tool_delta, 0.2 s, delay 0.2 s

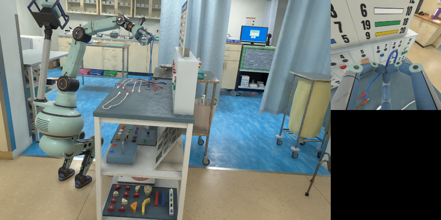R -88 114 1669, 78 42 -46, -61 37 -70, 2, tips 0 -8 133, 9 5 133, -7 5 133. Base. Camera 1336, 2 33 94, 100 -7 0

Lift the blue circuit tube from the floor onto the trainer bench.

R479546543491494509498t500508494i488493491m510493491 B500500500
